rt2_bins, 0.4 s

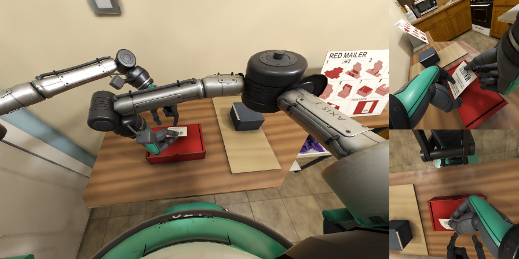R 356 33 956, 55 -67 -50, -47 24 -85, 0, tips 16 39 124, 17 49 125, 6 45 63, -10 43 56, -22 42 51. L 425 62 951, -30 4 -95, 12 99 1, 25, tips 15 -19 124, 15 -75 126, 6 -44 74, -10 -40 66, -22 -39 60. Base. Head -6 49. Camera 113 -8 1327, 58 -6 -81, -10 -100 1

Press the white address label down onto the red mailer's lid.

0 124 128 108 129 128 128 255 128 128 128 128 128 128 128 128 128 128 128 128 128 128 128 129 107 118 128 133 125 188 128 128 128 128 128 128 128 128 128 128 128 128 128 128 128 128 128 128 128 128
